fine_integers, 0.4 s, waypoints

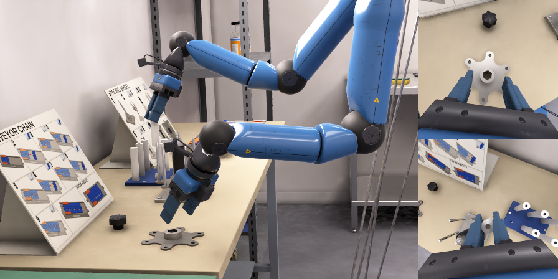R 692 -127 220, 38 28 -88, 59 -81 0, 22. L 524 284 70, 50 -30 -81, -51 -86 0, 61. Base. Camera 145 1691 517, 20 -96 -19, -98 -20 -5
69236,-12686,21980,-27658,-9108,-6960,2180,52362,28373,6977,27389,-7540,8820,6058,0,0,0

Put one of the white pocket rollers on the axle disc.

67473,-7820,24888,-26146,-11746,-6551,957,52356,28346,7009,27390,-7542,8823,6058,11,-1,0
